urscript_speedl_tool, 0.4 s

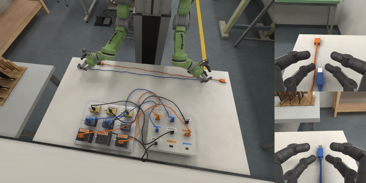R -402 702 591, -86 50 12, 14 0 99, 36, tips 18 -26 131, 18 26 131, -18 19 146, -18 -18 147. L 437 704 472, 85 50 -13, -15 0 -99, 36, tips 18 26 130, 18 -26 131, -18 -18 147, -18 18 146. Base. Camera 1580, -2 89 46, 100 3 0

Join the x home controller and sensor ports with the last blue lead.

speedl(in_tool([0.000, 0.000, -0.005, 0.00, 0.00, 0.00]), a=5) # right
rq_move(183) # right
set_thumb([0.000, 0.000, 0.000]) # right
set_index([0.000, 0.000, 0.000]) # right
set_middle([0.000, 0.000, 0.000]) # right
set_ring([0.000, 0.000, 0.000]) # right
speedl(in_tool([0.000, 0.000, 0.005, 0.00, 0.00, 0.00]), a=5) # left
rq_move(182) # left
set_thumb([0.000, 0.000, 0.000]) # left
set_index([0.000, 0.000, 0.000]) # left
set_middle([0.000, 0.000, 0.000]) # left
set_ring([0.000, 0.000, 0.000]) # left
set_base([0.000, -0.042, 0.000])
